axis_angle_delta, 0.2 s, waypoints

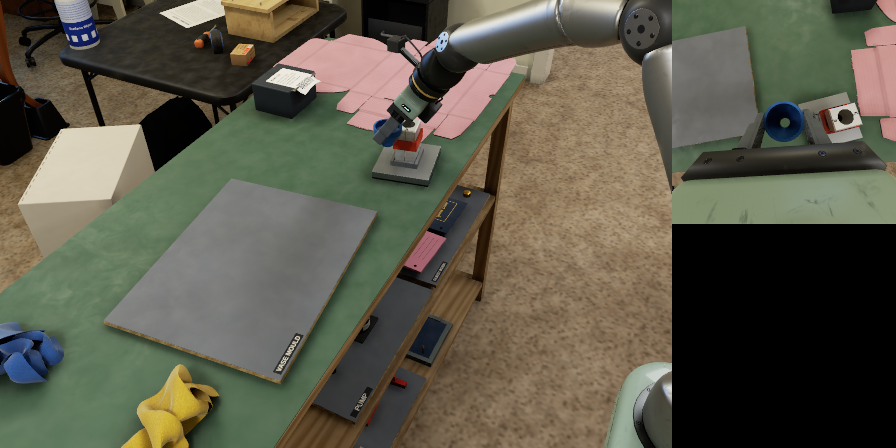R 637 -322 154, 57 0 -82, 0 -100 -1, 53. Camera 217 590 778, 39 -65 -65, -88 -48 -5

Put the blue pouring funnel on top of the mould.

position: 0.3 -9.5 0.7; rotation: -0.06 -0.19 -0.98 3.5; gripper: 4.3
